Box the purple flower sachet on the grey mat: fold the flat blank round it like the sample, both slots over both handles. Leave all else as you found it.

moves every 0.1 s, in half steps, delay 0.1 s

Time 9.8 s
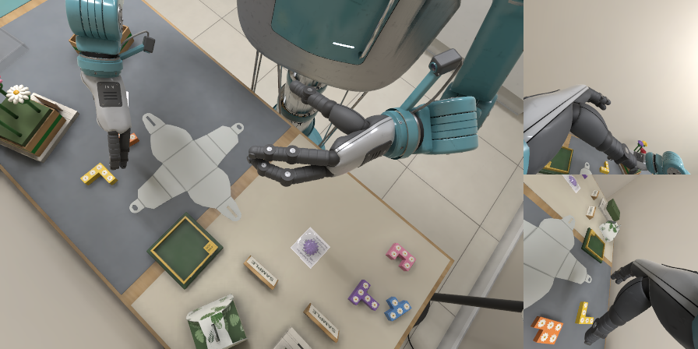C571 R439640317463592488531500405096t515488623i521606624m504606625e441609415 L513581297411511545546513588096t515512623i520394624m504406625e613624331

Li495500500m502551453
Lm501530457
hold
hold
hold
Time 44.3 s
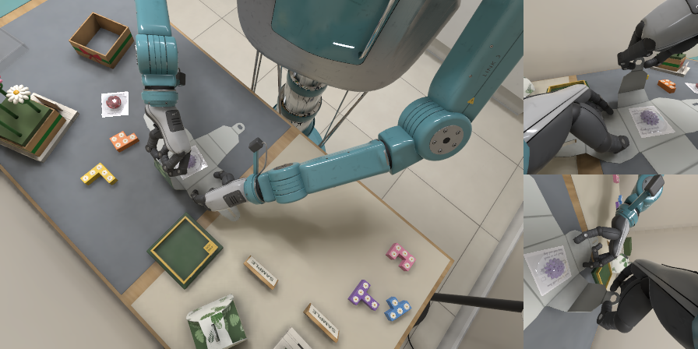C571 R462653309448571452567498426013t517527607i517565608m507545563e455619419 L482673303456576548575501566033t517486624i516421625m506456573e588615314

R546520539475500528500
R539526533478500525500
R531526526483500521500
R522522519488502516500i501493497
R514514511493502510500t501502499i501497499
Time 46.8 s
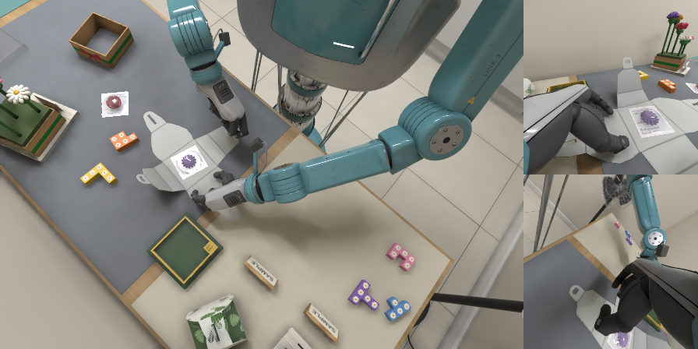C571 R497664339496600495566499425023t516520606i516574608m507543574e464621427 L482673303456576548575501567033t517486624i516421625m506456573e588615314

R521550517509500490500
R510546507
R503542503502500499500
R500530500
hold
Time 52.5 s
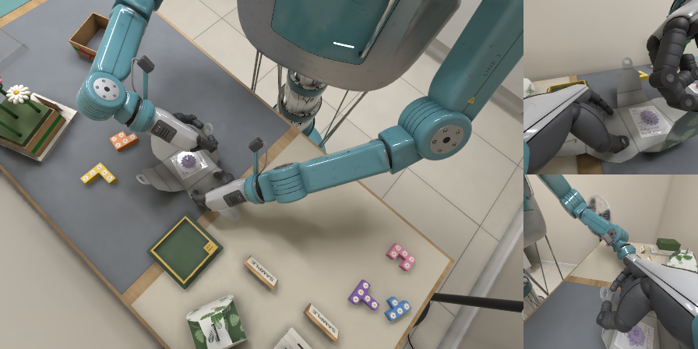C571 R482653326551575541564498423013t517527607i517565609m507545562e451616392 L482673303456576548575501567033t518486624i516421625m506456573e588615314

R467508471505500496500
R473510475
R478510481502500499500
R484510488
R492506492
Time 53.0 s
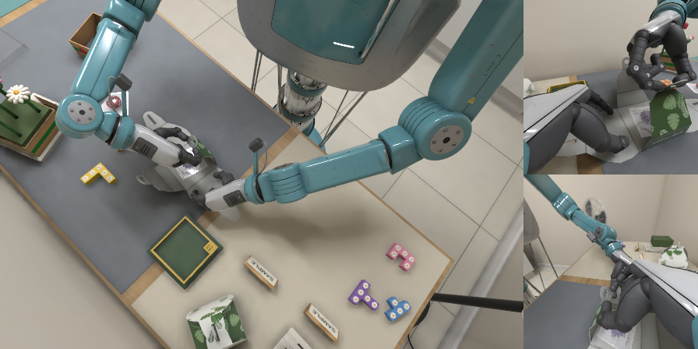C571 R475655320553573543564498423013t517527607i517565609m507545562e450613384 L482673303456576548575501567033t518486624i516421625m506456573e588615314

hold
hold
Rt499505497
Rt499504500i501493500m500500501
Rt500497509i499504511m500499503
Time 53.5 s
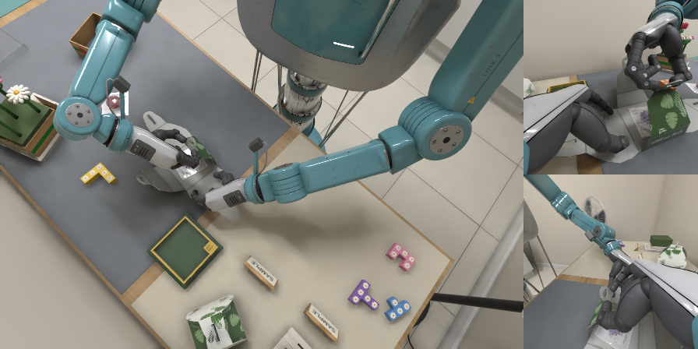C571 R475655320553573543564498423013t517527607i517564609m507545562e450613383 L482673303456576548575501567033t518486624i516421625m506456573e588615314

Rt500483516i497524517m500499506
Rt498469515i498539512m500499508
Rt498469508m500499509
Rt500478500i501515499
Rt500489498i501505499
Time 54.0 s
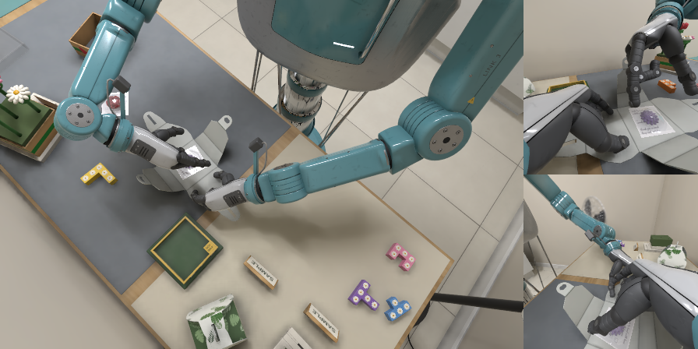C571 R475655320553573543564498423065t516493624i515602625m507543573e450613383 L482673303456576548575501567033t518486624i516421625m506456573e588615314

Ri500504499
hold
hold
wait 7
Re492494501
R499500498e477484503
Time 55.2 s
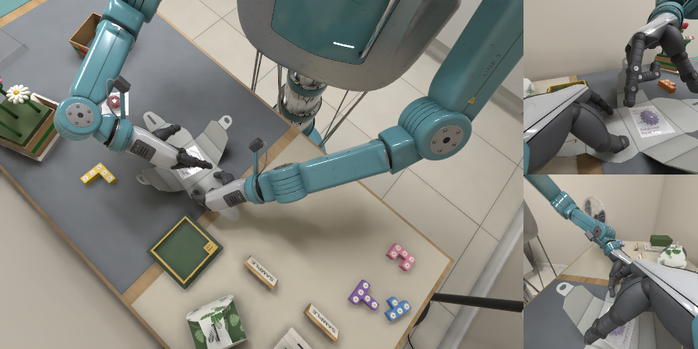C571 R475655320553573543564498423072t515488623i515606623m507543574e450613383 L482673303456576548575501567033t518486624i516421625m506456573e588615314

Re467476504
Re466474502
Re468472501
Re470472500
Re473472499
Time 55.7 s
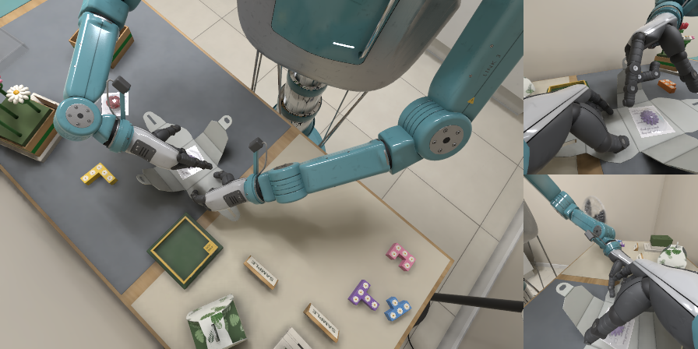C571 R475655320553573543564499424072t515488623i515606623m507543574e441606384 L482673303456576548575501567033t518486624i516421625m506456573e588615314

R498482501499504498500
R495458502499506498500
R491458510498518496500
R485478520495536494500
R481492526492546492500
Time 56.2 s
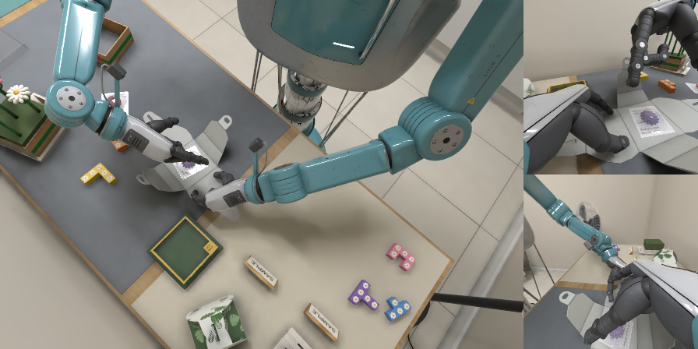C571 R473648321560573533552495415072t515488623i515606623m507543574e435602394 L482673303456576548575501567033t518486624i516421625m506456573e588615314

R479498527492550492500
R481500526492550492500
R482500528492550492500
R482500528492550492500
R481502526492550492500e502474582
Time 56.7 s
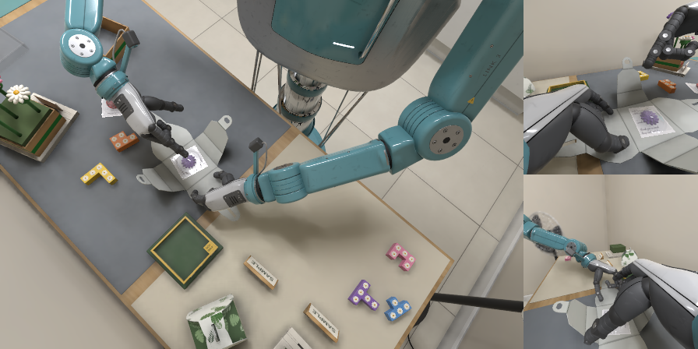C571 R468648327572570497508487401072t515488623i515606623m507543574e433599421 L482673303456576548575501567033t518486624i516421625m506456573e588615314

R483504525492550492500
R485504526492550492500
R495508528492550492500
R507518530493550494500
R531534526492548497500
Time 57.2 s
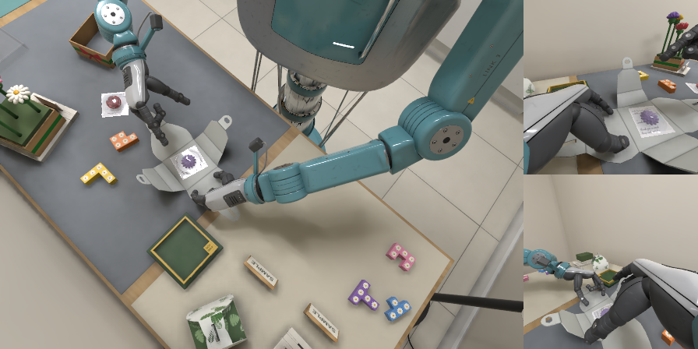C571 R466649333566564460462481409072t515488623i515606623m507543574e439596440 L482673303456576548575501567033t518486624i516421625m506456573e588615314

R556548517493546499500
R563544489496538500500e554552504
R553526457498526501500e515544460
R521506445499524503500e498532451
R485490452497534503500
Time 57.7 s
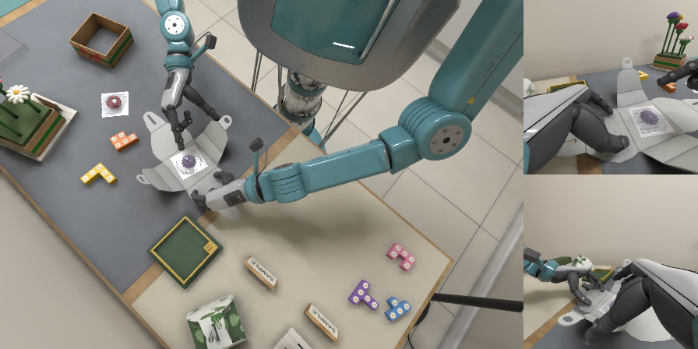C571 R478657328549562438436477427072t515488623i515606624m507543574e450608439 L482673303456576548575501567033t518487624i516421625m506456573e588615314

R455478463498542501500
R437476467502546499500
R430484466508540492500
R434496464515532485500
R450504472518518481500
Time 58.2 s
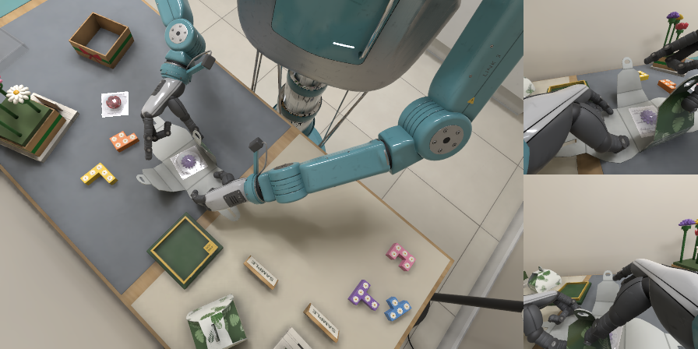C571 R462653318527563428413484454072t515488623i515606624m507543574e449611431 L482673303456576548575501567033t518486624i516421625m506456573e588615314

R472510482516506482500
R485512485513500481500
R495510483513496479500e437456452
R498508486512492482500t499500500e407422430
R491508491510488487500e408406427
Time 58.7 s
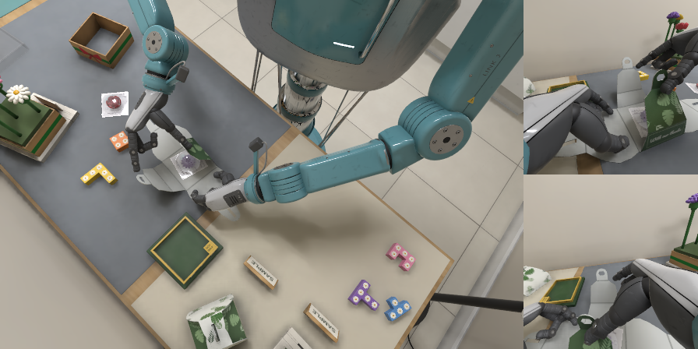C571 R459656313539566436412506453072t515487623i515606624m507543574e435601419 L482673303456576548575501567033t518486624i516421625m506456573e588615314

R492508492507482490500e432416436
R495508494505480491500t500501500e455432448
R509502500504484494500e474454466
R532492518502492499500e489478490
R548484529499500503500e500498504
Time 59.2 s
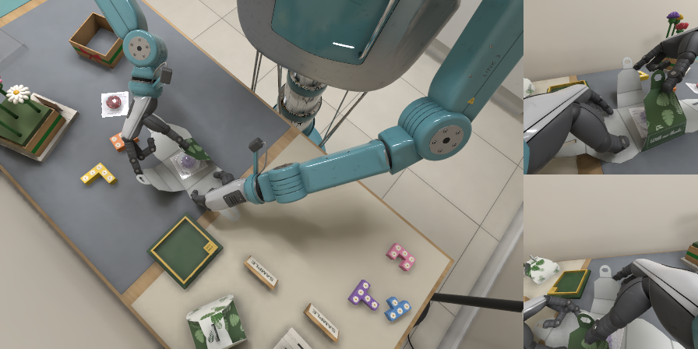C571 R461656314550566444419513442071t515488623i515606623m507543574e424586408 L482673303456576548575501567033t518487624i516421625m506456573e588615314

R546484530498504505500
R533490520497504503500t500510502i500489502
R517496508t500516502i500483502
Rt500516501i500484501
R500500500500500500500t500512500i500488500
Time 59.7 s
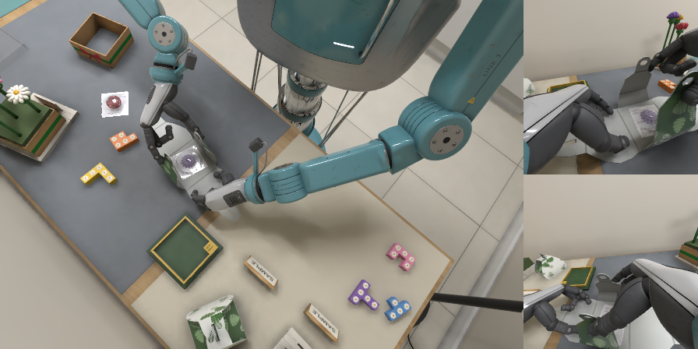C571 R468654319547566442418510444050t515502625i515591625m507543574e425588410 L482673303456576548575501567033t518486624i516421625m506456573e588615314

Rt500510500i500488500
Rt500513500i500488500
Rt500513500i500488500
R499500498t500510500i500488500
Rt500509500i500488500
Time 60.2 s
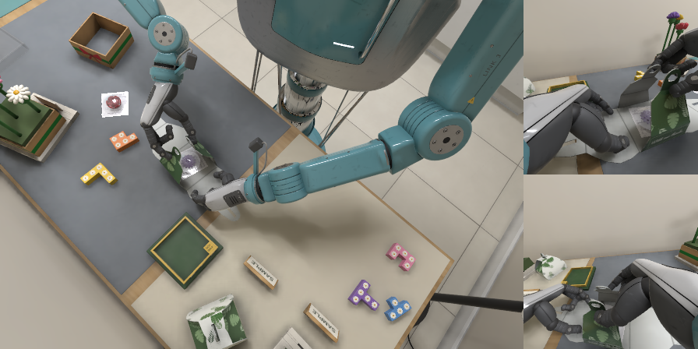C571 R468654319547566442418510444025t515518625i515573625m507543574e425588410 L482673303456576548575501567033t518486624i516421625m506456573e588615314

Rt500509500i500488500
Rt501510500i500494500
Rt501503499i501496499
Rt501508497i502490496m500500498
Rt501507497m500500497
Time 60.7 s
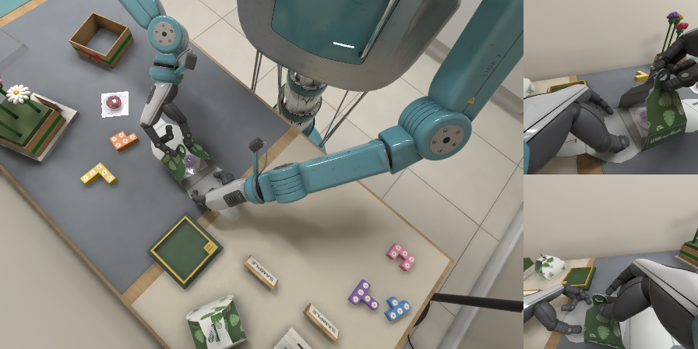C571 R468653319547566442418510444009t515528624i516561624m507543574e425588410 L482673303456576548575501567033t518486624i516421625m506456573e588615314

R500504500t501510498i501489498m500500497
R500514500i500494499m500500497
R500520500t500507498m500500497
R500520500t500505499i500497500m500500497
R500516500t500502500i500500501m500500497
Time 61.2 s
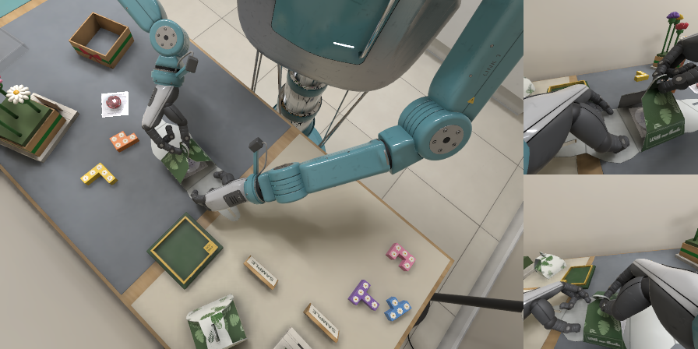C571 R468657319547566442418510444000t516536622i517552622m507543569e425590409 L482673303456576548575501567033t518486624i516421625m506456573e588615314

R500510500m500500497
Ri500499500m500500497
Rt499500500m500500497
Rt499498501i499502501m500501498
Rm500501501
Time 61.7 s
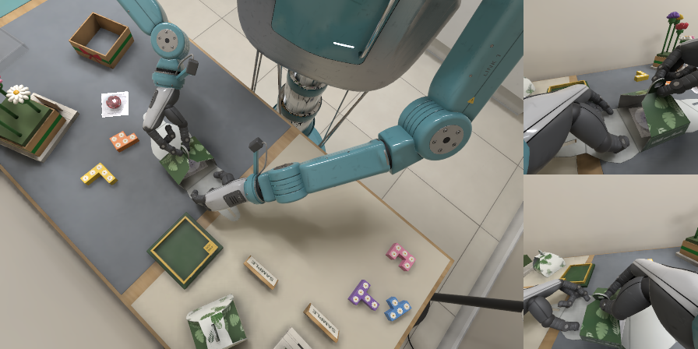C571 R468658319547566442418510444000t516535623i517552624m507544565e426590409 L482673303456576548575501567033t518486624i516421625m506456573e588615314

hold
Rm500500503
Rt500499501i500501501m499499503
Rm499499503
Rt500502500i500498500 L503508501i499497500
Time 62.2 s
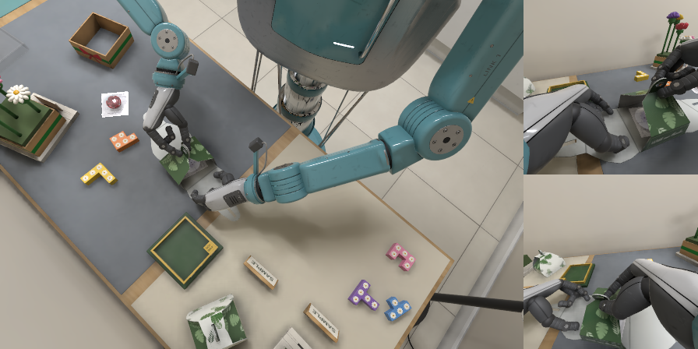C571 R468658319547566442418510444001t515533624i517554625m506543568e426590409 L482673303456576548575501567033t518486624i516421625m506456573e588615314

R500500500501500502500t500504499i500497499m500501500 L501500502t497503500i499496500
Rt500505499i500495499m500501498 L508488494499500498500t497495500i499505500m500500501
Rt500505499 L524474476t498489500i499511500
Ri501496499m500500498 L541462455498502496500t500488500i500512500
Rt500505499i501495499m500500498 L556460440498502495500t500489500i500512500
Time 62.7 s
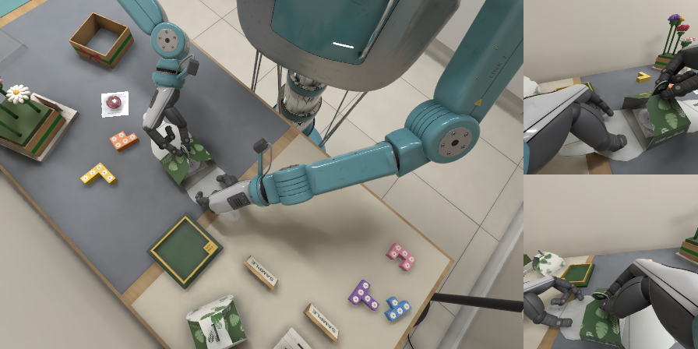C571 R468658319547567442417509444000t516536624i517552625m506544567e426590409 L487668298458577547575500566021t515478624i515429625m506457574e593613311

R500500500 L565466429497502497500t500490500i501512500
L569482423497502497500t500490500i501511500
R500492500498500501500t500505499i501495498 L562502428t500491500i500506500
R500474500 L546526447499500498500t500497500i500503500
R500456500497500499500 L524540474499500498500i500502499
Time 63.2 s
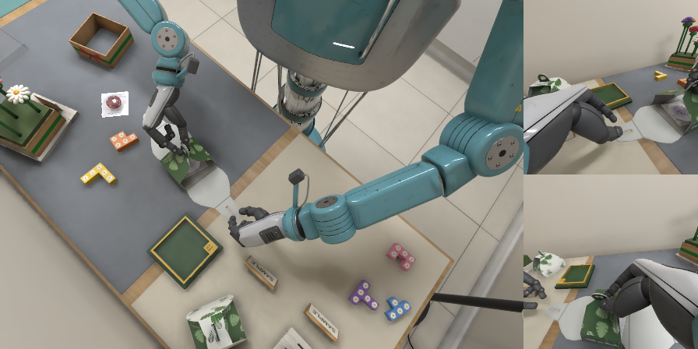C571 R468655319547566441417509444000t516536624i517551625m506544566e425589410 L503666280460579546575500566002t515466625i516441626m506456574e603608304

R500446500495500498500 L497542503t500495498i501507498m500500499
R500448500494500496500 L479534522t500499500i500501500m500500501
R500458500 L474518529t500496499i500503499m500500499
R500474500t500506498i500494498 L478506525t501494498i501505498m500500497
Rm500500499 L489500514t500501501i500497501m500500501
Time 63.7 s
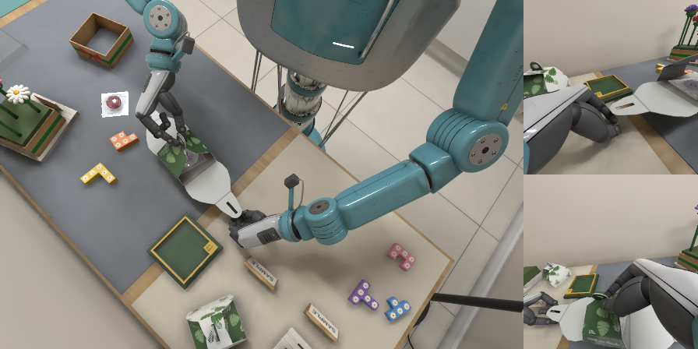C571 R468643319548564439418509444000t515536624i517551625m506544566e423584412 L500673284461580546576500565000t515462623i517447624m506456573e598611308

R500498500499500498500t501506498 Lm500500501
Rt501506498i501493498 L500500500m500500502
Rm500500499 Lt500501500
Rt501507498
R502508499501500502500t501508498i501492497m500501499
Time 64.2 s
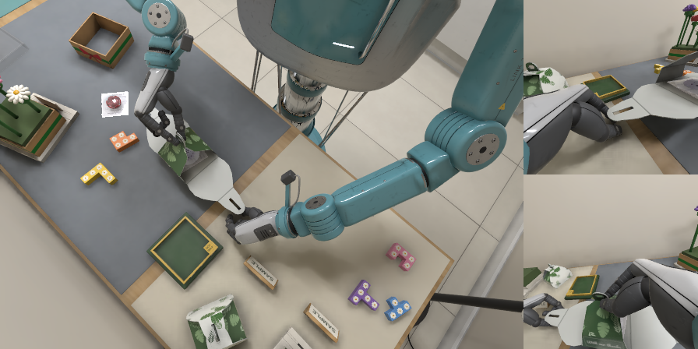C571 R468643319548563439418509444000t515537624i517551625m506544564e423583412 L499673285461580546576500565000t515464624i516442626m506456574e598611308

R502526499m500501499
R500540500503500503500
R498542501t501509497 L500498500
R500536500503500503500
R500530500i501491497 L500498500
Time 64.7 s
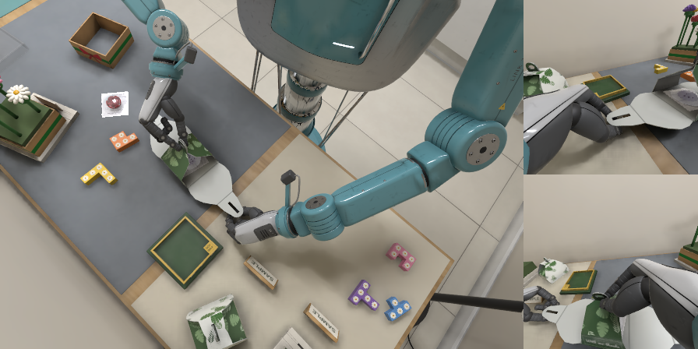C571 R468652319547565441417508444000t515537624i517551625m506545563e425588411 L499673285461580546576500566000t515464624i516442626m506456574e598611308

R500526500503500501500t501509497 L500498500
R500524500503500501500i502490496
R500518500
Rt501510497
Rt501511497i502490496
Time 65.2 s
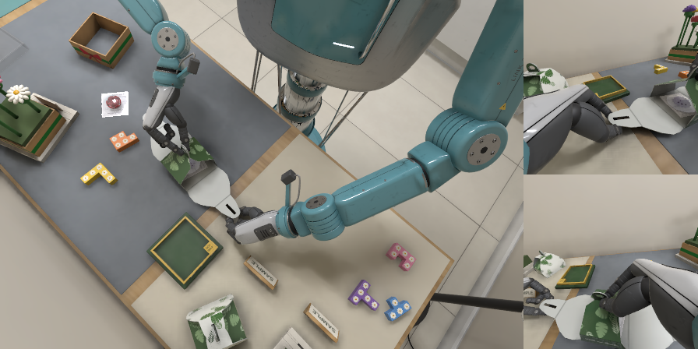C571 R468657319546567442417509444000t516537624i517550625m506545563e426590409 L499672285461580546576500566000t515464624i516442626m506456574e598611307

Rt501512496i502488495
Rt501513496
R500502500
hold
R500502500504500498500 L498488501
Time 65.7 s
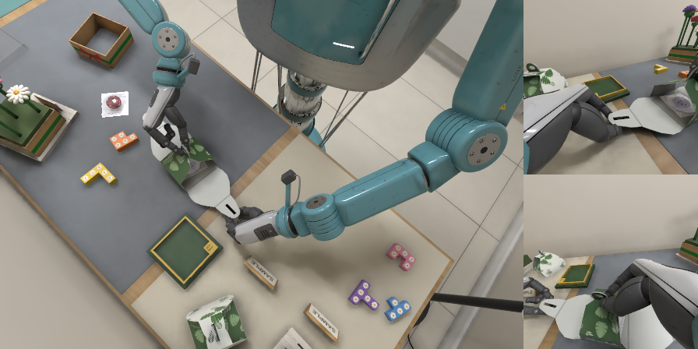C571 R468657319546567442417509444000t517537624i518550625m506545563e426590409 L499672285461580546576500566000t515464624i516442626m506456574e598611307

R497502499506500495500 L495464504
R499500498509500490500e488480483 L490442511500498500500
R501500497510500487500e483466466 L483432521e516484482
R504500498510500487500e480454450 L474432529
R502502499510500489500e481446438 L466438537
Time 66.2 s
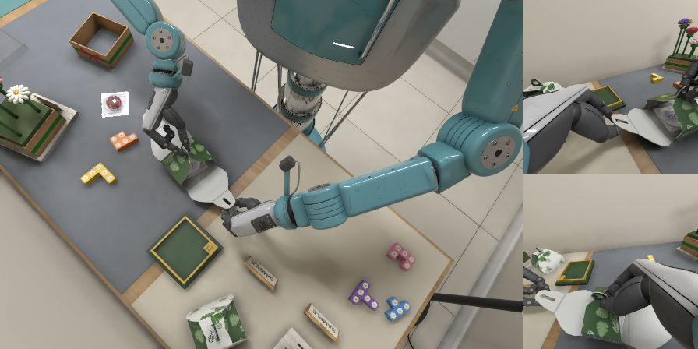C571 R469657319552566447419520445000t516537624i518550625m506545563e422584403 L496658289460580545575500566000t515464624i516442626m506456574e602608304

R497500499e487454447 L460446544
R494500501504500498500e494474472 L457454550
L452462554
R501502502 L449474558
L450484555
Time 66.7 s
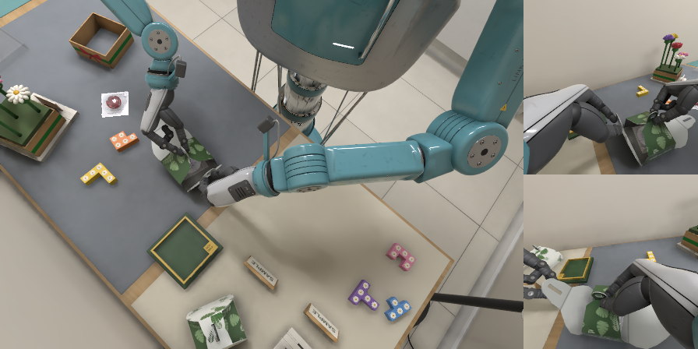C571 R468657319554567449419524446000t516537624i518550625m506545563e421577396 L484647302460580545575500566000t515464624i516442626m506456574e594610306

L457494550497500499500
L464502542
L468506536497500497500
L474510529497500497500
L478510525496500495500
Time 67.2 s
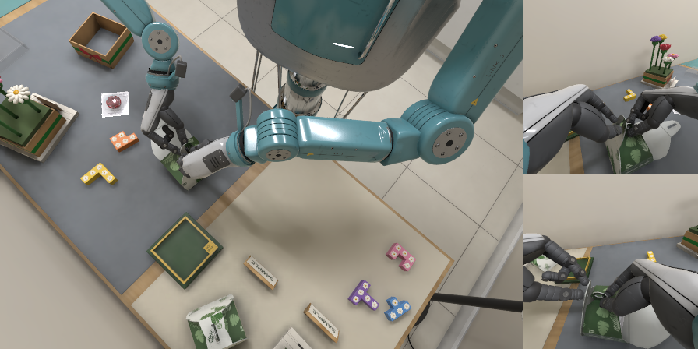C571 R468657319554567449419524446000t516537624i518550625m506545563e421577396 L474647313461582543575500566000t515464624i516442626m506456574e584612312

L485512520496500495500
L489514514496500495500i499500500
L493514510497500497500
Rt504512496 L496508506
hold
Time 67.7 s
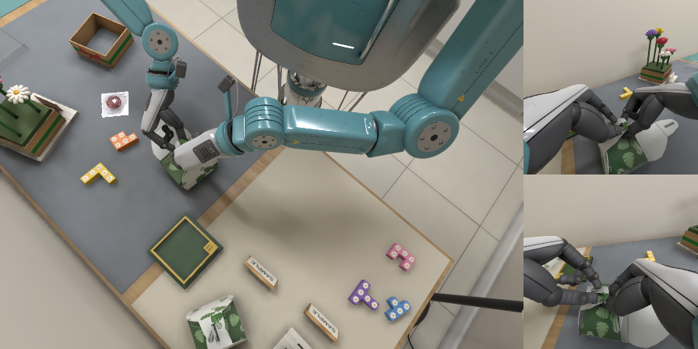C571 R468658319554567449419524446000t515538624i518550625m506545563e421578396 L471649316464584540575500567000t515464624i516442626m506456574e581613315

hold
hold
hold
L508496492503500501500
L515490485503500503500
L519486478504500505500i500500499
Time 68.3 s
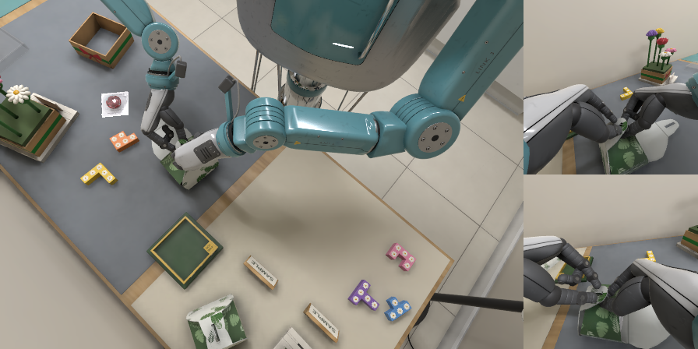C571 R468657319554567449419524446000t516538624i518550625m506545563e421578396 L473648315463583541575500567000t515464624i516442626m506456574e582613313

L518486481504502505500
R500500500497500503500 L510492489503502503500
R501500502494500507500 Li500499501
R501500502492500508500 L499500498
R501500502492500508500
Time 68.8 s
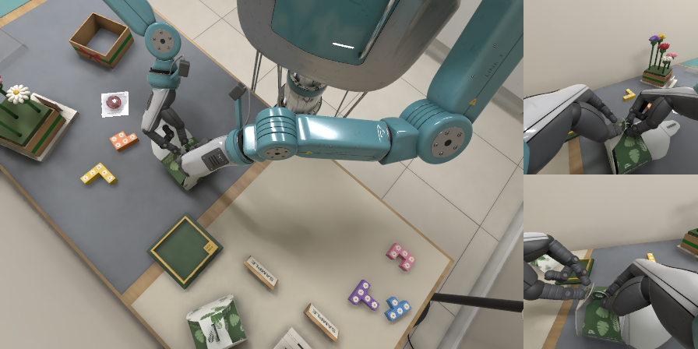C571 R468657319552567446419519445000t516538624i518550625m506545563e421579396 L475646312462582543575500566000t515464624i516442626m506456574e585612312

R500502500492500508500
R501502502494500507500
hold
R500500500
hold
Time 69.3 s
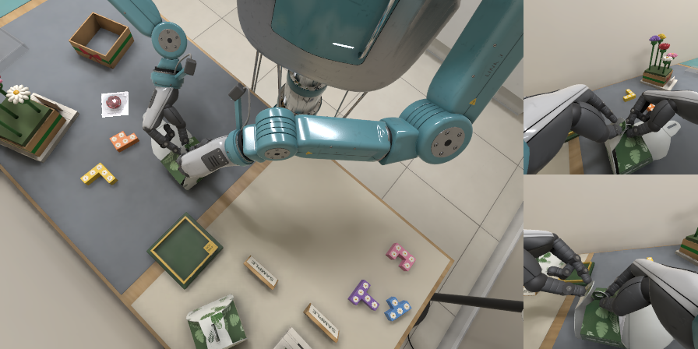C571 R468657319549567444418513445000t517538624i518550625m506545563e422580396 L475646312462582543575500566000t515464624i516442626m506456574e585612311

hold
R500500500497500503500 L499502503
R500500500494500507500 L495502504
R503500501492500508500 L494504507
R503500501492500508500 L496504506
R500502500494500507500 L496504506
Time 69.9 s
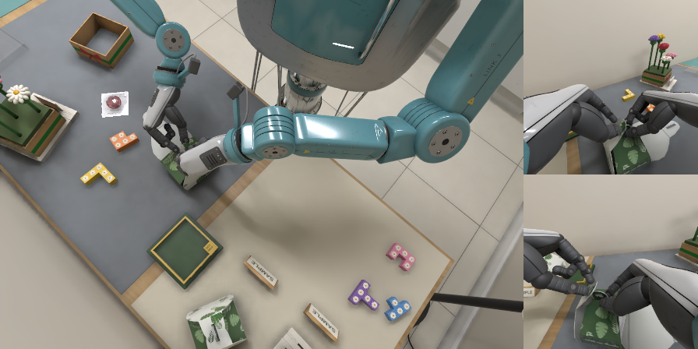C571 R468657319545567441417506444000t517538624i518550625m506545563e422582396 L474647313462582543575500566000t515464624i516441626m506456574e584612312

R500502500495500504500 L495502504
R500502500497500503500 L497502503i500501499
hold
hold
hold
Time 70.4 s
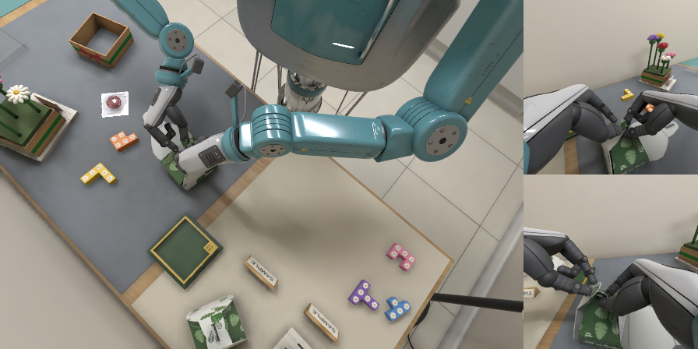C571 R468657319543567439417503444000t517537624i518550625m506545563e423583396 L474647314462582543575500566000t515464624i516443625m506456574e584613313

R500502500503500497500 L495504504499498498500
R499500498505500496500 L489508509498498496500i500499501
R499500498 L488512512496500495500
Rt503510496i500490496 L491512510496500495500
L494508507
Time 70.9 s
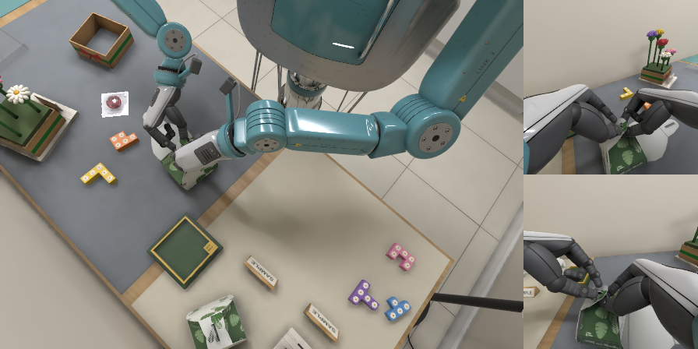C571 R468657319545567441417506444000t517537624i518550625m506545563e422582396 L472650316464584541575500566000t515464624i516442626m506456574e581613315

Rt504511496
hold
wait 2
Rt502506498i501495498 Li499500499
R500500500t499500500i500499500 L500502500
R500498500t500499500i500501500 L500504500501502502500
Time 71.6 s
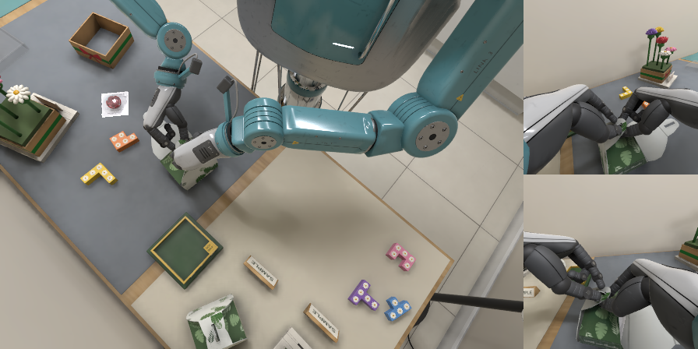C571 R468657319545567441417506444000t516537624i517551625m506545563e422582396 L471650316464584541575499567000t515464624i516443625m506456574e580613315

Rt500498500i500502500 Le504496494
Rt501498500i499504501 L500504500501500502500
R502498499t501498500i499505500
Rt500491500i498513500m500499504
R499498503t500487500i499516499m500500506 L500504500501500502500
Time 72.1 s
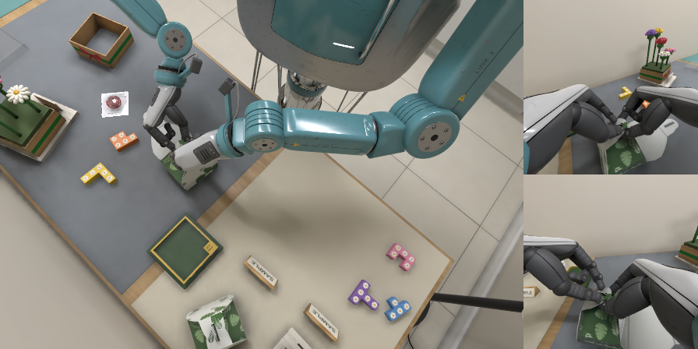C571 R468657319545567441417506444003t516532624i516555626m506545564e422582396 L471650316463583542575500566000t516464624i516442625m506456574e581613314

R484496518499492503500t500487500i499512500m500499507 L502508499508500508500t499500500
R468494536496484506500t500494500m500501504 L503510497515500513500i500500501
R457492550497484508500t500502500m500500502 L503510497518500516500
R452494559501486508500t500507500i500497500m500499504 L503510497519500518500
R444494566506490508500t499512500i500495500 L505510496519500518500
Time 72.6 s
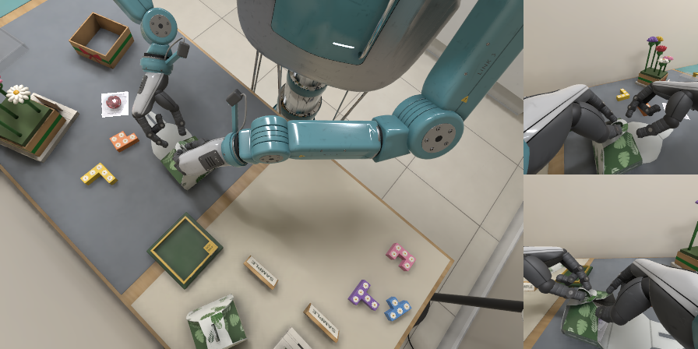C571 R460655329547569445424501435017t516524624i515567626m506544571e419575409 L472652316454572552575500566000t515464624i516442626m506456574e584614314

R440494573509496509500t499512500i500495500 L504512494519498518500
R441494579510500509500t499505500i500494500 L506512493518492516500
R444498582510500509500t500504500i500494500 L506512495515486513500
R451500577510500507500t501502499i501496499 L505510498512486512500
R458500567507500506500t501509497i501492497m500500498 L505508498509488509500i500504500
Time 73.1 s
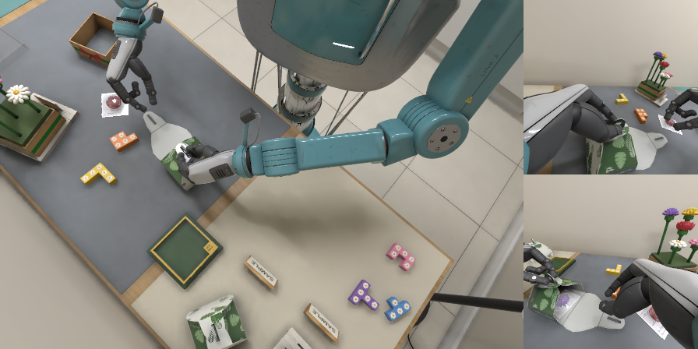C571 R445654350543577452425500434001t515535624i516558625m506543574e421564429 L472654315441557557570500572000t516464624i516442626m506456574e589617317

R466500550505500506500t500501500i500498500m500501500 L504504498504492505500i501506500
R476500535504500505500t500504499i500495499m500500499 L502500499i501506499
R488500518t500507498i501492498m500500497 L500498500t499494499i501507498m500500499
Rt500498501i500503501m500500501 Lt500487496i502511495m500500497
hold
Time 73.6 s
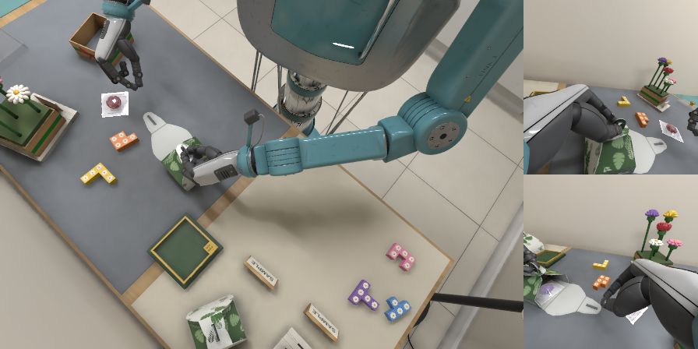C571 R440654358540579454425500434000t515540623i517553624m506544572e423560435 L473654315438554556567500574000t515463624i517449625m506456573e590618319

Ri499505501m500500502 Lt501493498i501505498m500500497
Rm500500501 L500498500m500500497
R504500494 L500488500502500504500m500500497
R508498488 L502476499505500506500m500500497
R511498484 L507468497508500508500
